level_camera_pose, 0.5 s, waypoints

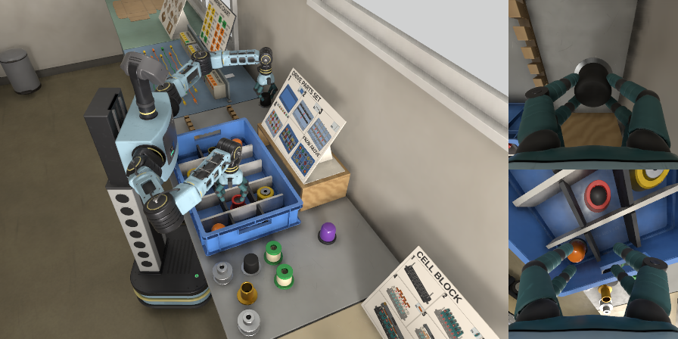R -95 1050 954, 0 100 0, 100 0 -1, 54, tips 18 -35 131, 19 35 131, -19 35 131, -19 -35 131. L 44 1098 1681, 0 100 0, 92 0 38, 35, tips 19 25 130, 19 -26 131, -19 -25 130, -19 24 130. Base. Camera 1241, -1 69 72, 100 1 0
R476762488500600500600500499054t500500500i500500500m500500500r500500500 L511774670500600500592500538035t500500500i500500500m500500500r500500500 B500500500

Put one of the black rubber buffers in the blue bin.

R476763488500600500600500499054 L502759640500600500592500538020t499481493i500531487m500529487r500472487
